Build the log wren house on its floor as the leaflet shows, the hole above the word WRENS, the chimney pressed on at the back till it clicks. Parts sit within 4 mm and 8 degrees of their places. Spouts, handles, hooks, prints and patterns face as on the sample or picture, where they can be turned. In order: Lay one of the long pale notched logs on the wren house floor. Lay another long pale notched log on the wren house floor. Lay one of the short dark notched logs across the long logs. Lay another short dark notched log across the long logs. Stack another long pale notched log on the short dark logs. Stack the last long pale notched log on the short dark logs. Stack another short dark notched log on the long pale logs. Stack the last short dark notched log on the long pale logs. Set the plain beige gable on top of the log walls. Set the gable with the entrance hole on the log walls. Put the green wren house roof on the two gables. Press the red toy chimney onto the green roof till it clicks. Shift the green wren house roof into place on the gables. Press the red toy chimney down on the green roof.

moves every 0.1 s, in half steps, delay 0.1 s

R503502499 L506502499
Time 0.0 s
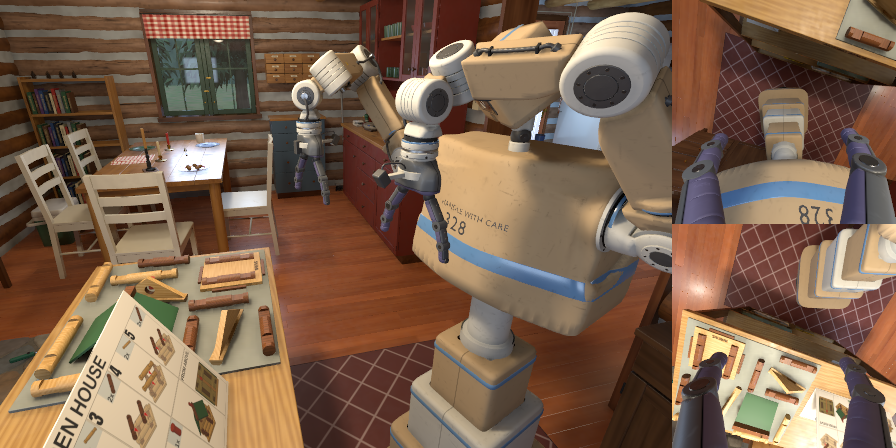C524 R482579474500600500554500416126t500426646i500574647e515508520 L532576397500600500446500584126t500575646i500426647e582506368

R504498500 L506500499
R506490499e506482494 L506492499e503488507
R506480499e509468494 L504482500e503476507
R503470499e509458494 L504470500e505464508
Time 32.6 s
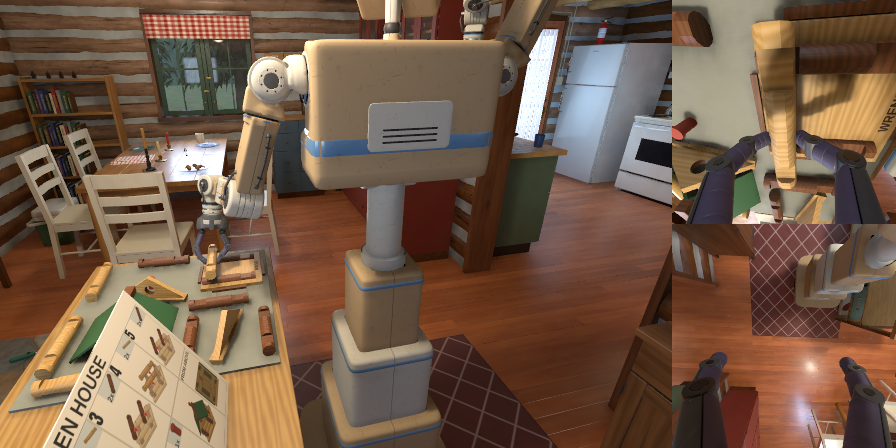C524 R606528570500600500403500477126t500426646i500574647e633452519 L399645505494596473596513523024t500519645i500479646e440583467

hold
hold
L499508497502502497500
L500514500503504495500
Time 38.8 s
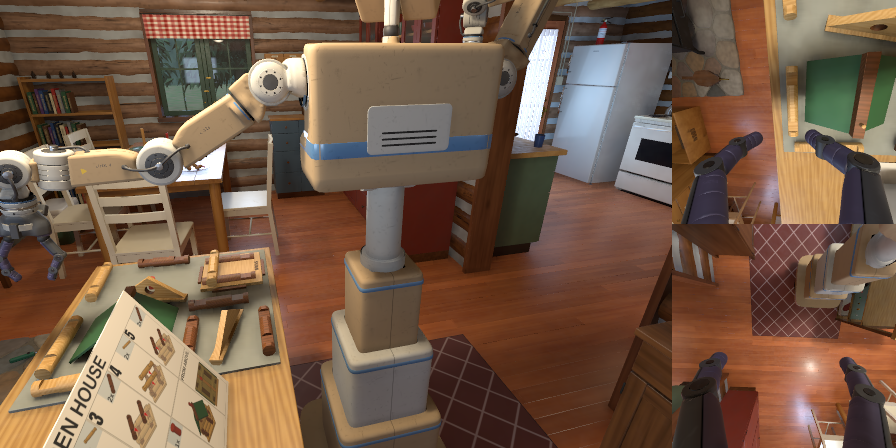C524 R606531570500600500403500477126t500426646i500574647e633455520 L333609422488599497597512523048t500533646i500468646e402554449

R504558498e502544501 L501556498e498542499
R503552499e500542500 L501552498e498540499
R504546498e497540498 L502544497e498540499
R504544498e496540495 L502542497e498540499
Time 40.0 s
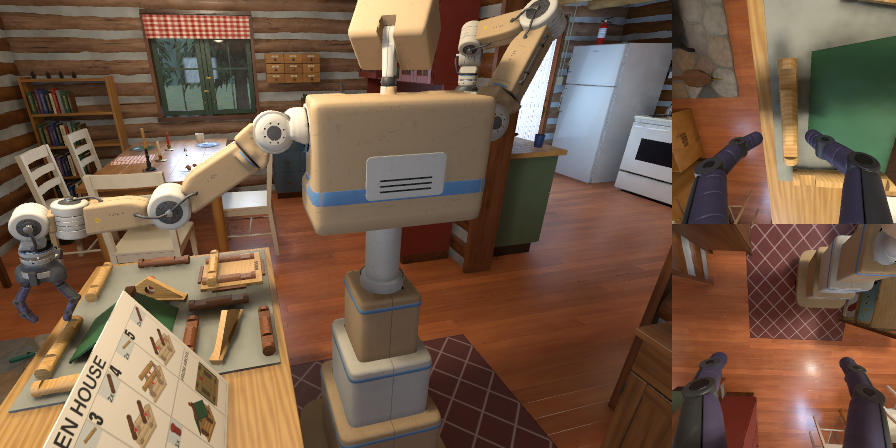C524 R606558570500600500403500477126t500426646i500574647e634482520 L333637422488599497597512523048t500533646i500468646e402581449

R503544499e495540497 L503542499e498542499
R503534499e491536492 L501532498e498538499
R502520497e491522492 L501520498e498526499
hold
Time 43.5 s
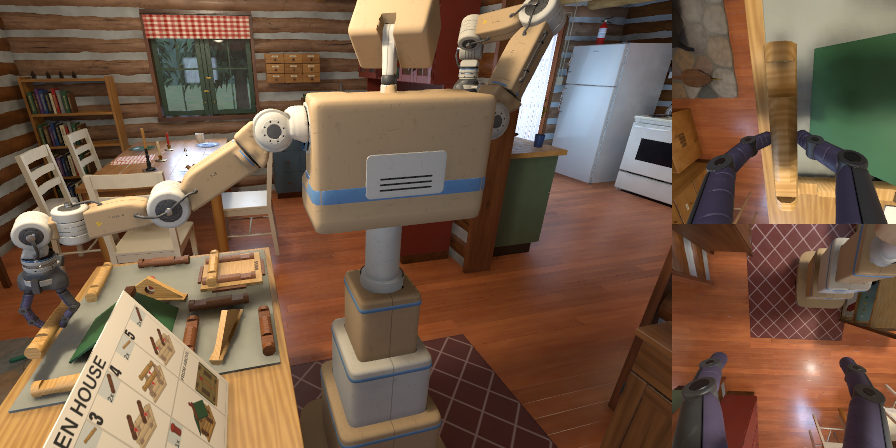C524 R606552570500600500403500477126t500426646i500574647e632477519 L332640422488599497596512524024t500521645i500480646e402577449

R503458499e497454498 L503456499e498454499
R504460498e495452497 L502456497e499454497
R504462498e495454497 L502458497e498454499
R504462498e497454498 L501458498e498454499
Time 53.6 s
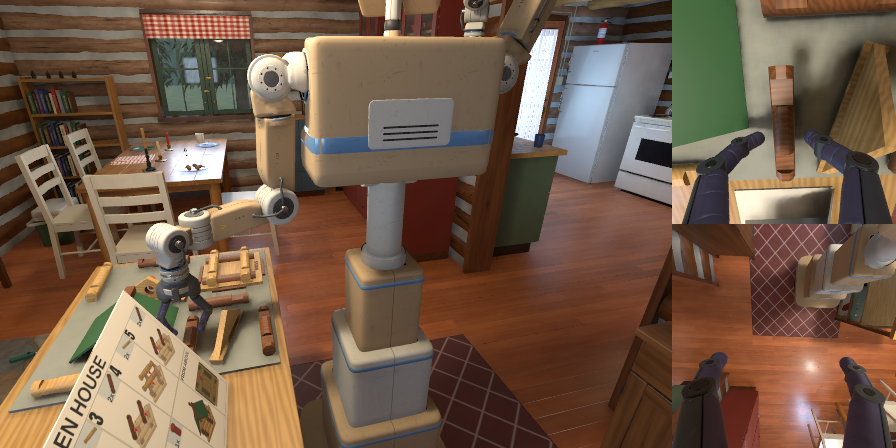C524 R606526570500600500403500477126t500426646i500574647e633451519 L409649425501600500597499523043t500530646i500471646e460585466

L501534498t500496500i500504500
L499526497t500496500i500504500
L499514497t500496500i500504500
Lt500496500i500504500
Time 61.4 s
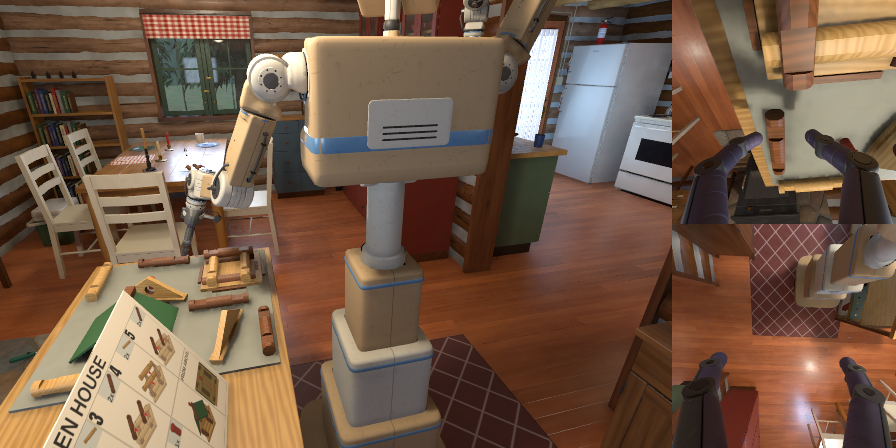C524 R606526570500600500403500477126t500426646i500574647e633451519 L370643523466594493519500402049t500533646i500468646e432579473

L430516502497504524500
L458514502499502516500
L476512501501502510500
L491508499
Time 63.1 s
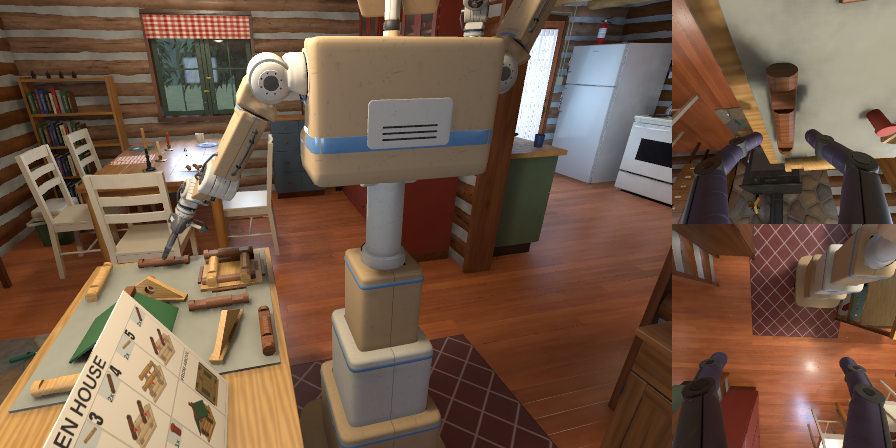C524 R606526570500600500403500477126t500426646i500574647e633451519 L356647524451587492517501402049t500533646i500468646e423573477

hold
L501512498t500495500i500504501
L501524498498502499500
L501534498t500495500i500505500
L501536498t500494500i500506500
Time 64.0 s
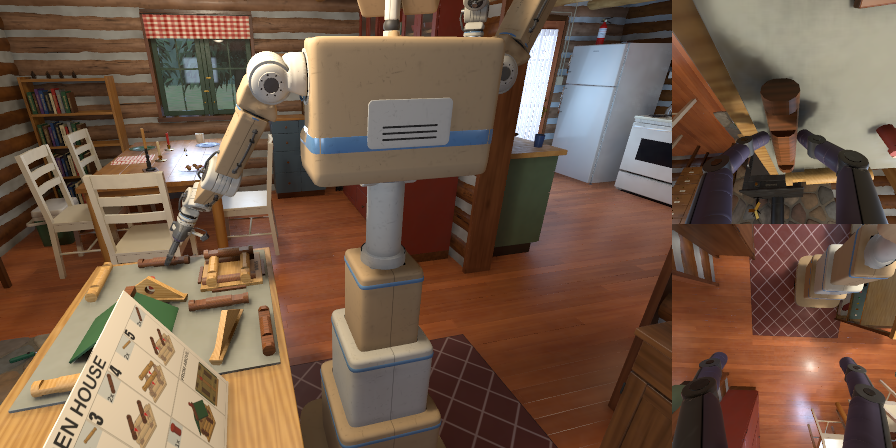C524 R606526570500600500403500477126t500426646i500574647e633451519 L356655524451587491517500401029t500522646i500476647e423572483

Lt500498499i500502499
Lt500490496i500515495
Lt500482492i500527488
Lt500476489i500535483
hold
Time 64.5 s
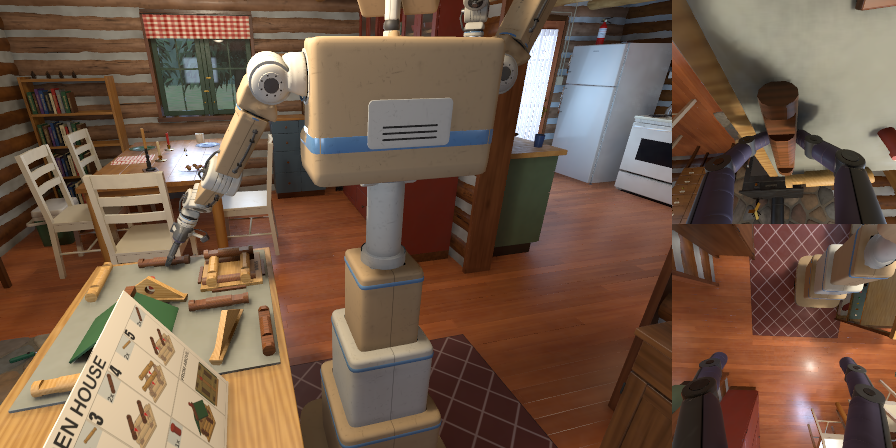C524 R606526570500600500403500477126t500426646i500574647e633451519 L356655524451587492517500401024t500519646i500479646e423572483

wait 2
L501500498
L500492500
L501484498
L510474488
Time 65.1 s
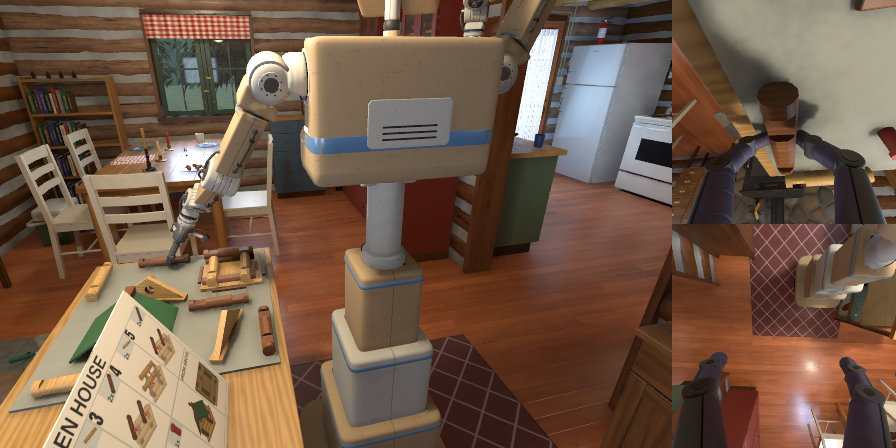C524 R606526570500600500403500477126t500426646i500574647e633451519 L356654524451587492517500401023t500519646i500479646e423573482

L523466475
L543460456
L560458443
L579464439
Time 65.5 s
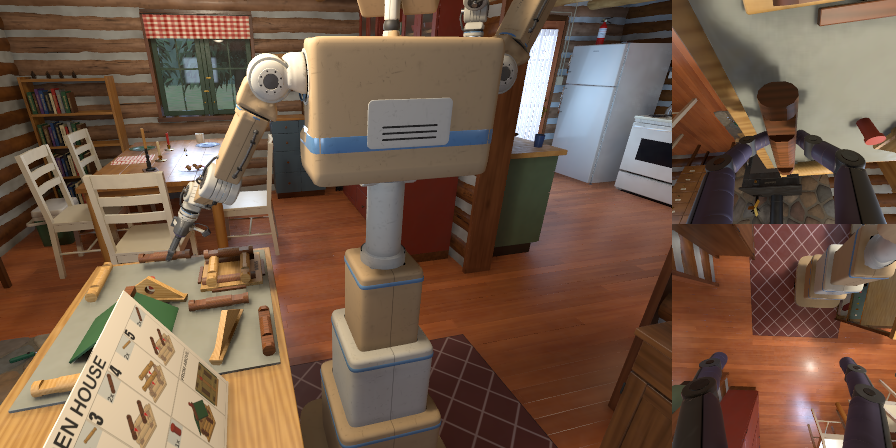C524 R606526570500600500403500477126t500426646i500574647e633451519 L361648519451587492517500401023t500519646i500479646e425575471

L592470442500498500500
L603480447500496500500
L610488454500496500500
L612498463500496500500
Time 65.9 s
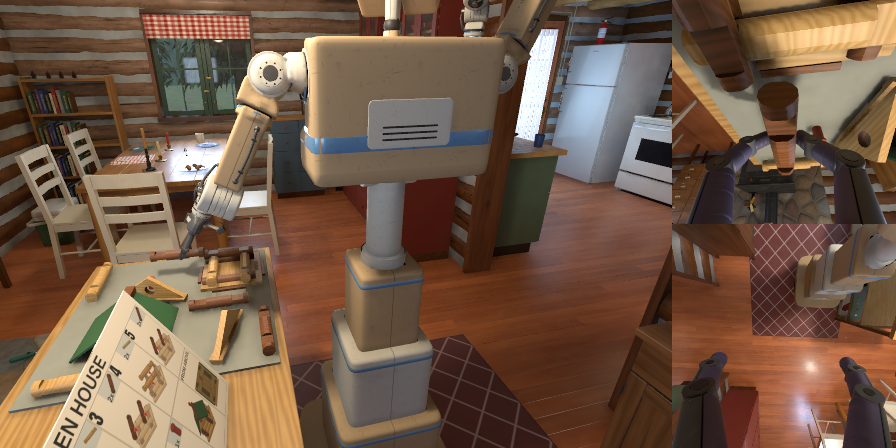C524 R606526570500600500403500477126t500426646i500574647e633451519 L378641508451587492517500402023t500519646i500479646e431576451

L613504468499494502500
L615508469499492502500
L610508469
L594510472498494499500
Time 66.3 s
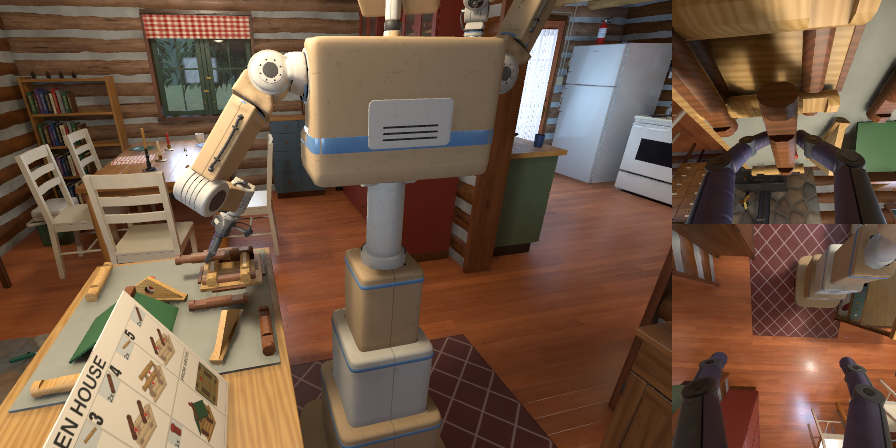C524 R606526570500600500403500477126t500426646i500574647e633451519 L401640501450586490521501402023t500519646i500479646e422569445

L577510476
L551512483
L531514489
L513510494
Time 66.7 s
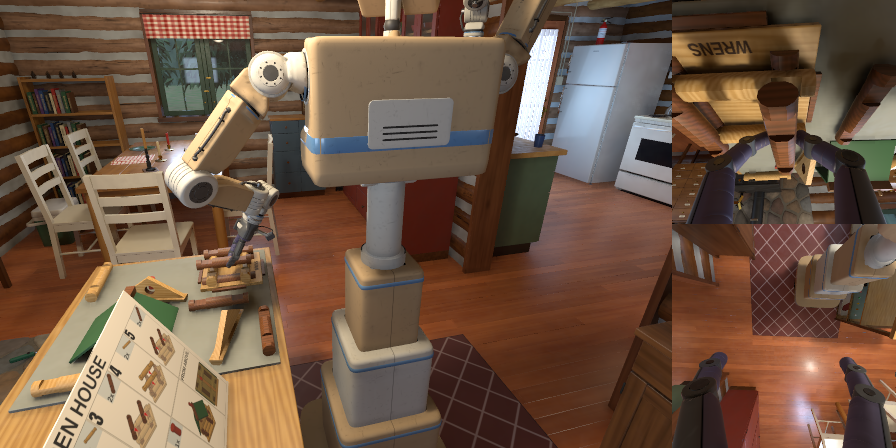C524 R606526570500600500403500477126t500426646i500574647e633451519 L417642497450586488523500403023t500519646i500479646e416566450

hold
L501502498
L499502497500498500500
hold
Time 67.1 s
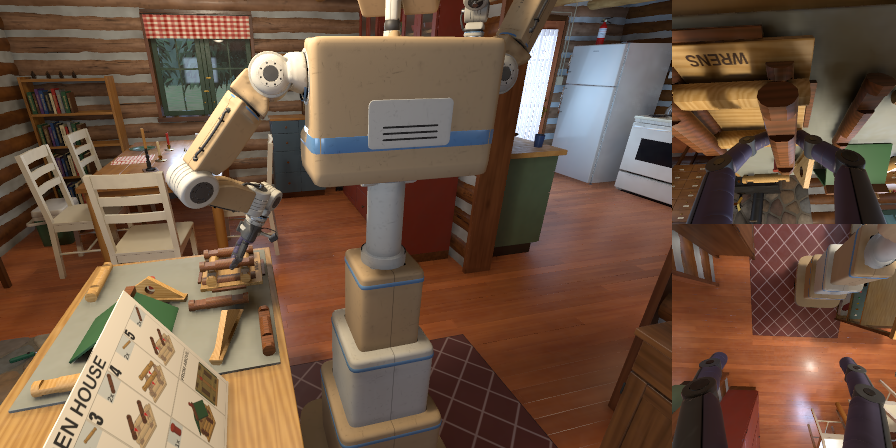C524 R606526570500600500403500477126t500426646i500574647e633451519 L419643496451586488523500403023t500519646i500479646e417567450

L501502498
hold
hold
L499510497502502501500
L499518497
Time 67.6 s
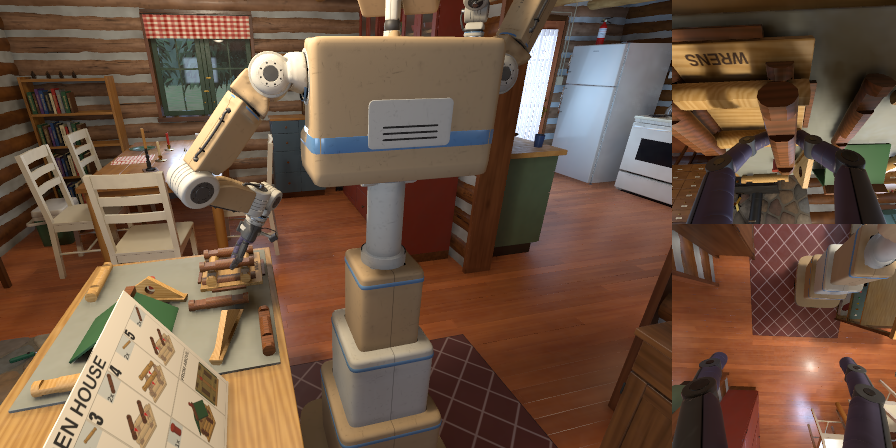C524 R606526570500600500403500477126t500426646i500574647e633451519 L419643496451586488524500403023t500519646i500479646e417567450

L499520497503502499500
L501518498
L501516498
L501516498
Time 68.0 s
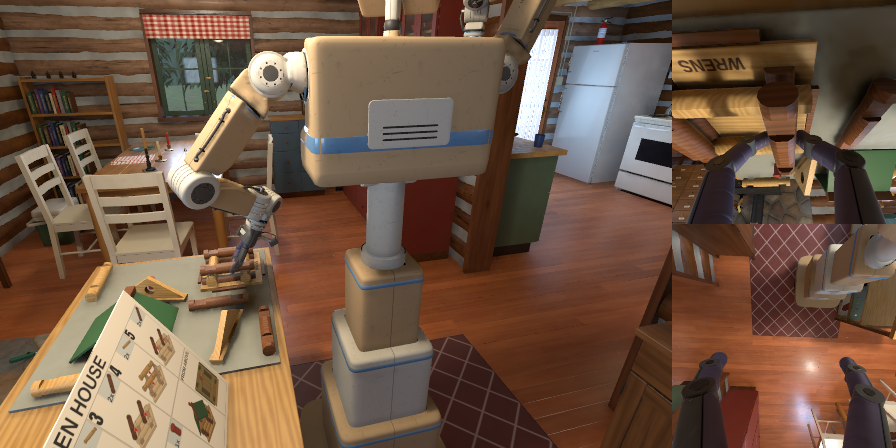C524 R606526570500600500403500477126t500426646i500574647e633451519 L419646496451586489523501403023t500519646i500479646e417567450

L500516500
L498516499
hold
hold
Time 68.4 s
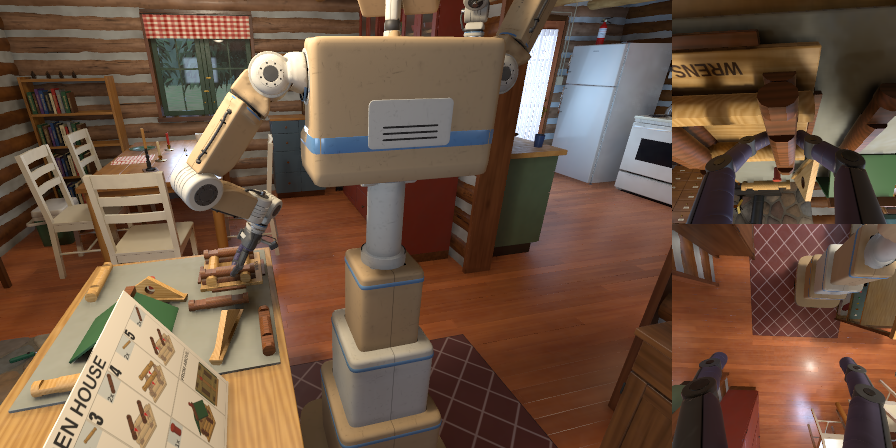C524 R606526570500600500403500477126t500426646i500574647e633451519 L418649496451586489523501403023t500519645i500479646e419568450

L501504498
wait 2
Lt500483493i500527489
Lt500494498i500510497
Lt500501500i500499500
Lt500503500i500497500
L501502498t500505500i500495500
L501500498t500517500i500485500
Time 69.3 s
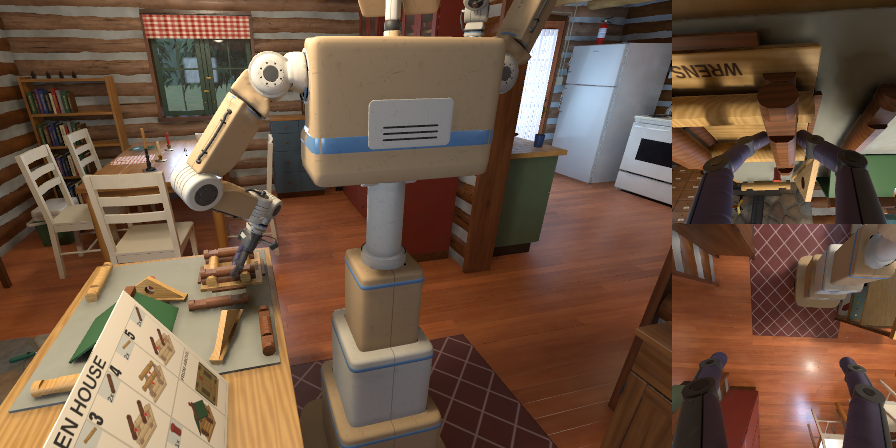C524 R606526570500600500403500477126t500426646i500574647e633451519 L419649496451586489523501403029t500522646i500476646e419569450

L501492498t500515500i500487500
L499482497t500510500i500492500
L495472497498498499500
L486468496497494498500
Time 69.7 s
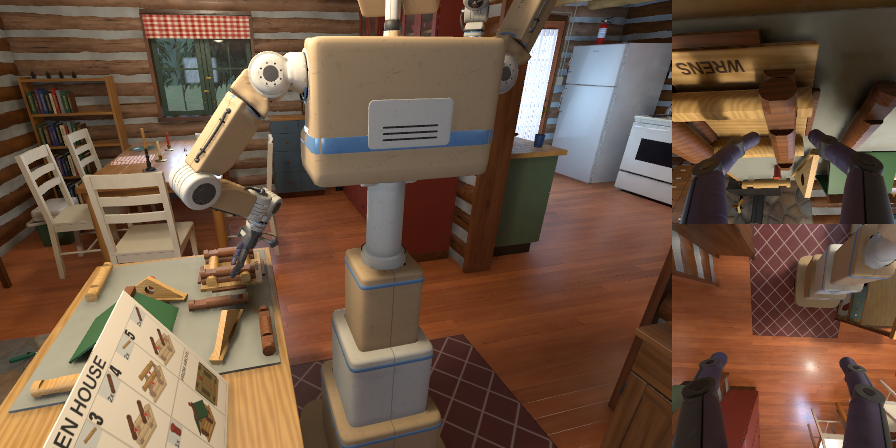C524 R606526570500600500403500477126t500426646i500574647e633451519 L418645496451586489523501403056t500536646i500464647e417567449

L469474492494486491500
L449480484491480487500
L427480462490474482500
L414478445490474482500
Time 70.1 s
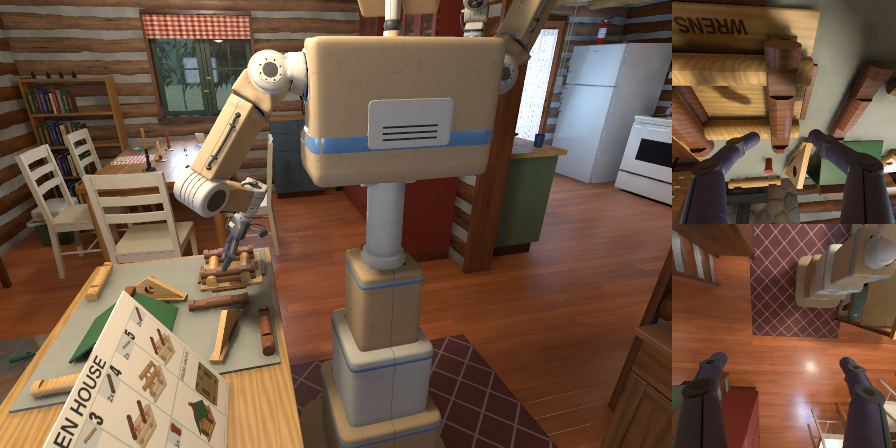C524 R606526570500600500403500477126t500426646i500574647e633451519 L411640494459589480533495406056t500537646i500464647e424570443

L415476422494480484500
L422478410498490489500
L430476398503496492500
L439478392505500496500
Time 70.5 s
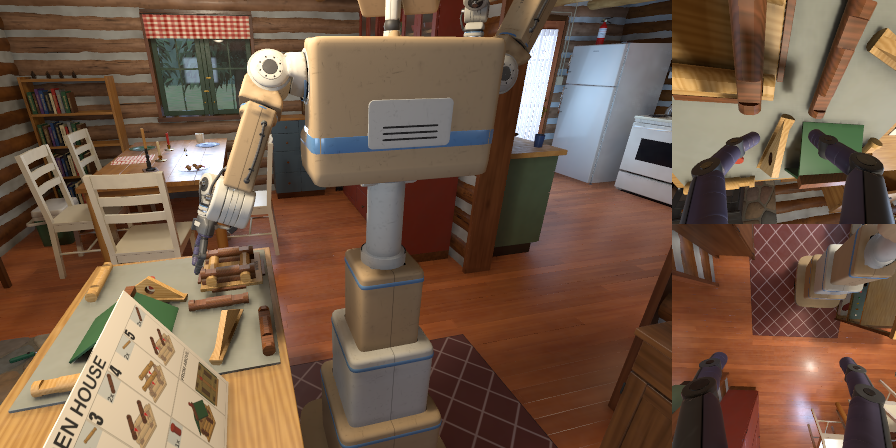C524 R606526570500600500403500477126t500426646i500574647e633451519 L395635478473593474543487411056t500537646i500464647e441575436

L449478387504504500500
L455478385505508503500
L460480381507508504500
L463484376506508502500
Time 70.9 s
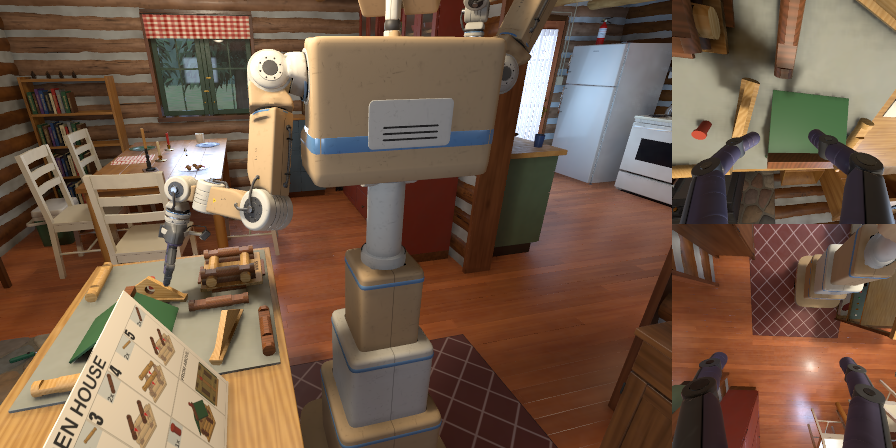C524 R606526570500600500403500477126t500426646i500574647e633451519 L385630455474594480540491409056t500537646i500464647e459580440

L471490379504510500500
L473492376504510500500
L476496375504510500500
L475496372504510500500
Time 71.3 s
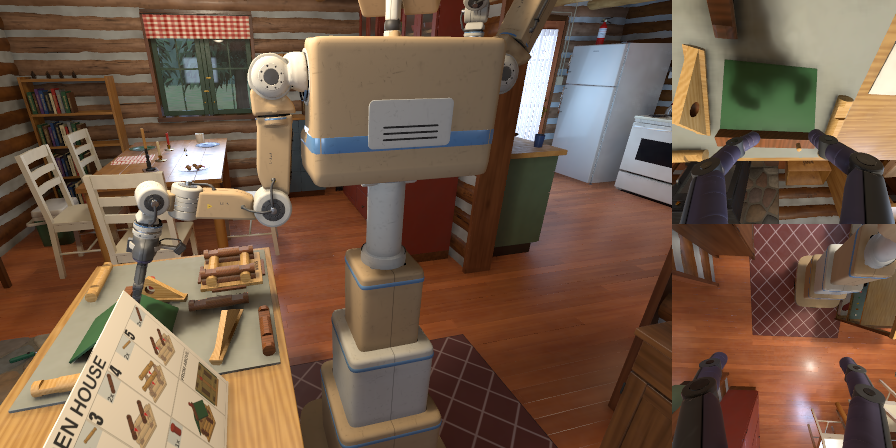C524 R606526570500600500403500477126t500426646i500574647e633451519 L379627430473595487534496406056t500537646i500464647e458585461

L475504379504508500500
L472510385504508498500
L469526400502508497500
L471542420500508496500
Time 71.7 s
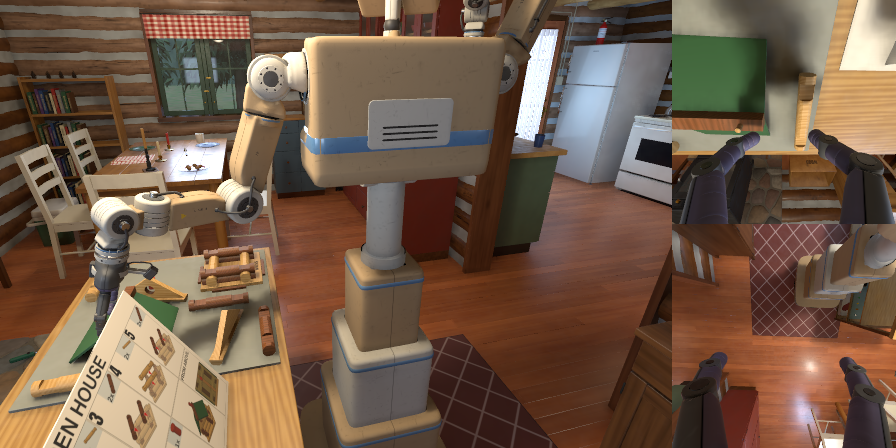C524 R606526570500600500403500477126t500426646i500574647e633451519 L374628406473596492528500404056t500537646i500464647e439581460

L479558448500506496500
L485564471e472480473
L492556490
L497538498
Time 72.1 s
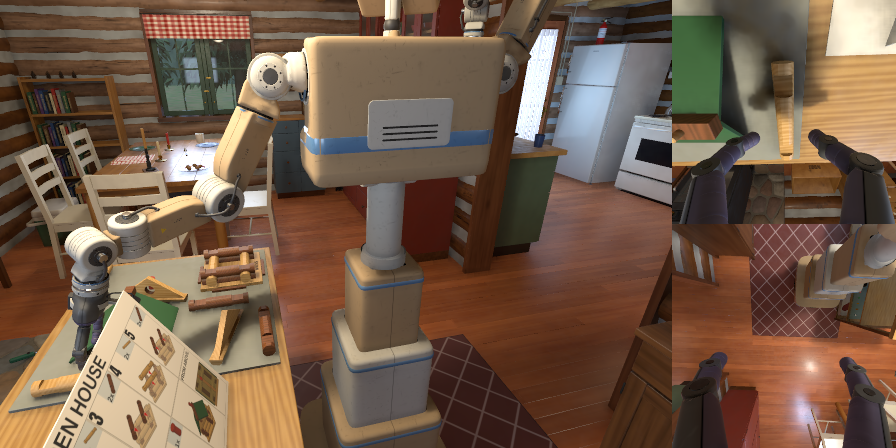C524 R606526570500600500403500477126t500426646i500574647e633451519 L370640397475597494525501403056t500537646i500464647e430576450

L498520499
L500508500
hold
hold
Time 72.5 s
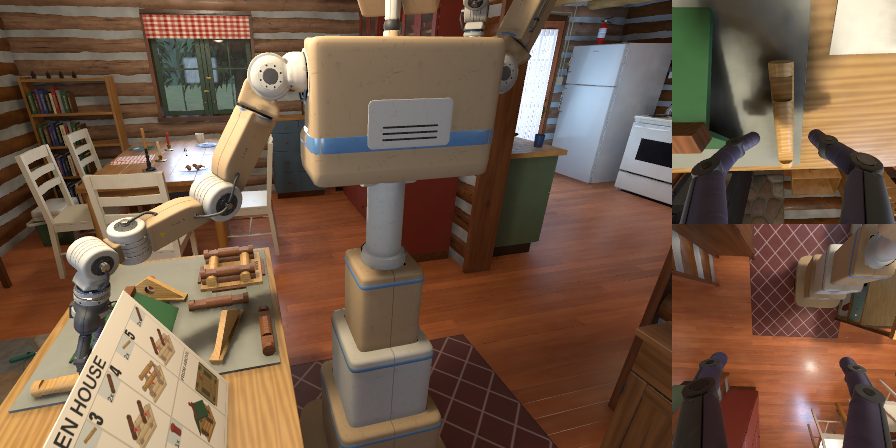C524 R606526570500600500403500477126t500426646i500574647e633451520 L370643396475597494525500403056t500537646i500464647e429575449

hold
L500510500t500495500i500505500
L501520498
L501536498t500495500i500505500
L501548498t500495500i500505500
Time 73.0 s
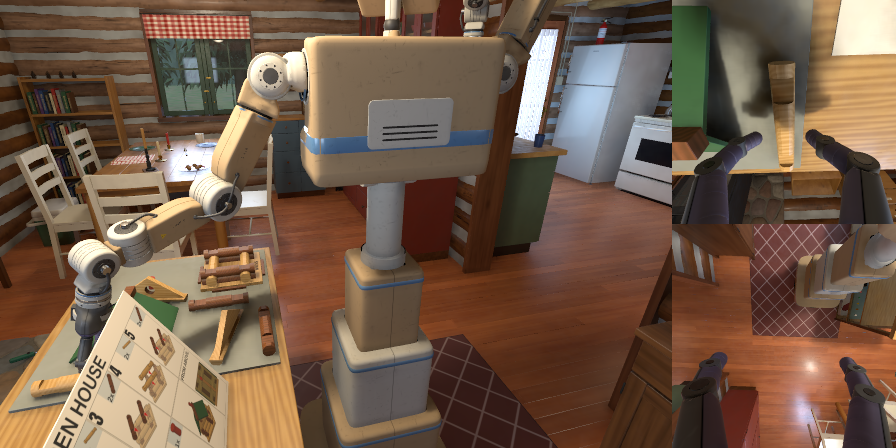C524 R606526570500600500403500477126t500426646i500574647e633451519 L370647397475597494525500403047t500532646i500468647e429574448

L501546498t500495500i500505500
L501536498t500495500i500505500
L501526498t500495500i500505500
L501522498t500495500i500505500
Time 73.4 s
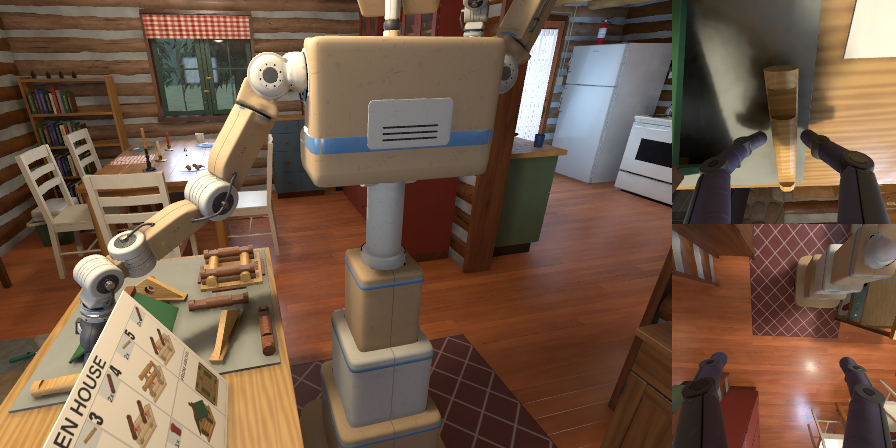C524 R606526570500600500403500477126t500426646i500574647e633451519 L370654397475597494525500403037t500527646i500473647e428573446

Lt500495500i500505500
Lt500495500i500505500
Lt500495500i500505500
Lt500496499i500507498
Lt500488495i500520492
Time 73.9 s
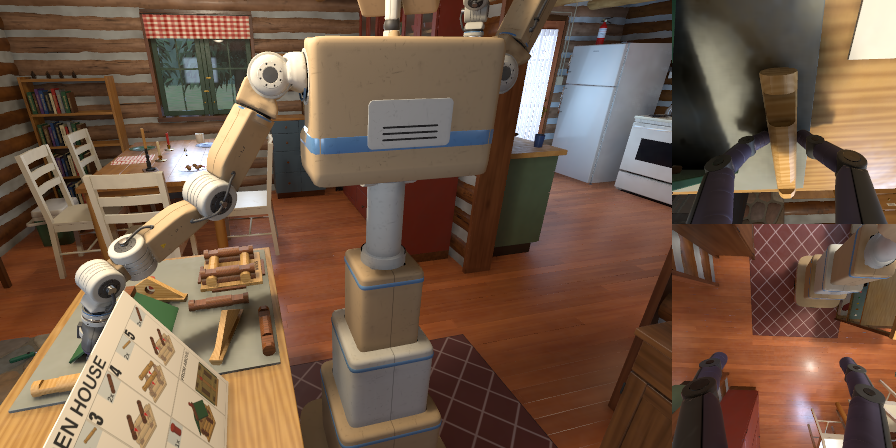C524 R606526570500600500403500477126t500426646i500574647e633451519 L370655396475597494525500403027t500521646i500478647e427572445

Lt500480491i500531485
Lt500477489i500533483
Li500534484
hold
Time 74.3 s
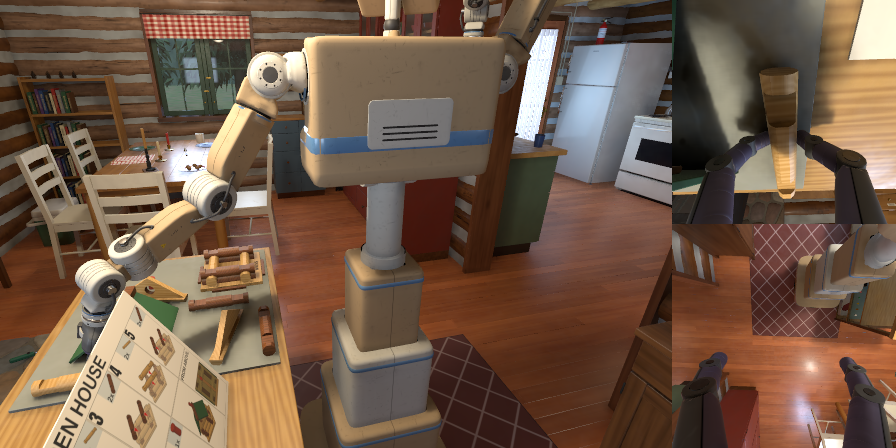C524 R606526570500600500403500477126t500426646i500574647e633451519 L370655397475597494525500403024t500520645i500479646e427572445

L501492498t500478490
L502478497
L509456494500494500500
L516440494502486501500
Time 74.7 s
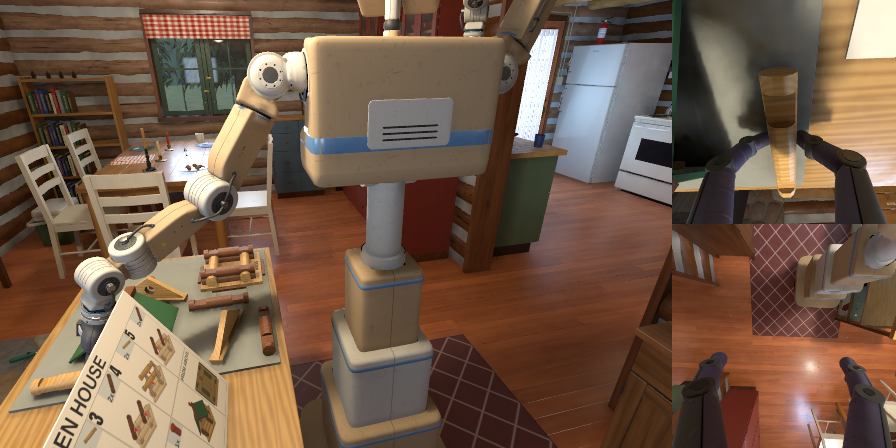C524 R606526570500600500403500477126t500426646i500574647e633451519 L370653396475597493525500403023t500519645i500479646e428573446

L522426507502478501500
L529420526502472501500
L527424558502468501500
L522436588502466501500
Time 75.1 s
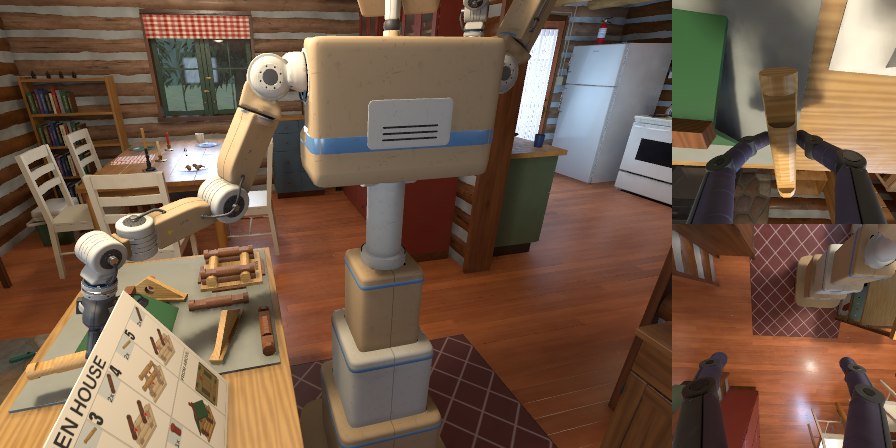C524 R606526570500600500403500477126t500426646i500574647e633451519 L374639398476596490538500408023t500519645i500479646e434578453

L517448611502464501500
L513458620499466502500
L512472622502466501500e566502449
L514482623503468499500
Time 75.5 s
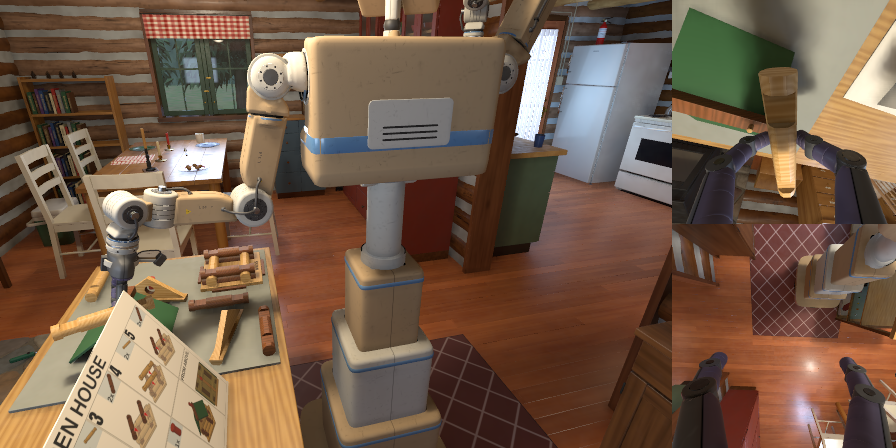C524 R606526570500600500403500477126t500426646i500574647e633451519 L377626418477596484559500419023t500519645i500479646e449583457

L514490626504466500500
L515496624506466499500
L515504624506466499500
L515512624506464499500
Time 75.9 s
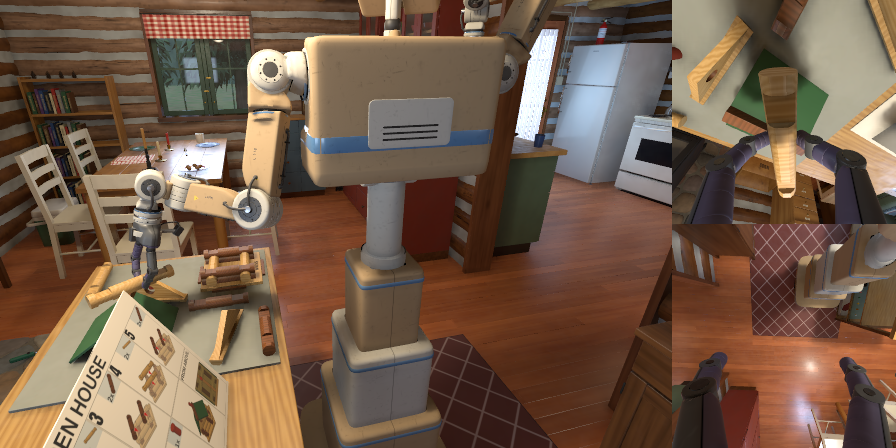C524 R606526570500600500403500477126t500426646i500574647e633450520 L380623443481596480576502435023t500519645i500479646e453580442

L517518618506462499500
L519522619507460500500
L520528620507460500500
L521532616506458502500
